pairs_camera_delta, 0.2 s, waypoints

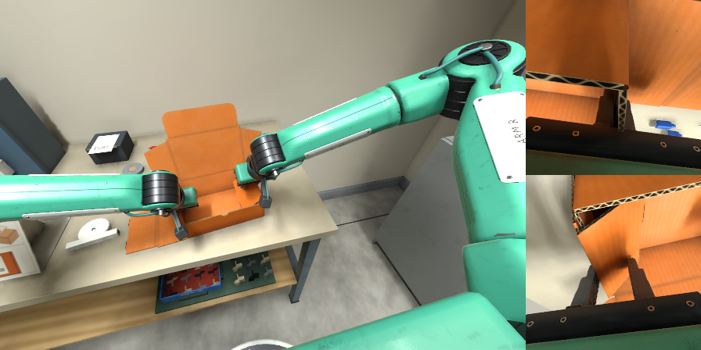R -41 23 643, -26 32 91, -93 18 -33, 38. L -244 97 642, -13 29 95, -96 19 -19, 2. Base. Camera 528, 0 -73 -68

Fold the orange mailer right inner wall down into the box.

R: position x=-4 y=+0 z=+4 rotation rx=+0.0 ry=-0.1 rz=-0.3 grip=-3 | L: position x=+0 y=+1 z=+5 rotation rx=-0.1 ry=+0.0 rz=+0.0 grip=-2 | base forward=+1 left=+0 turn_left=+0.1
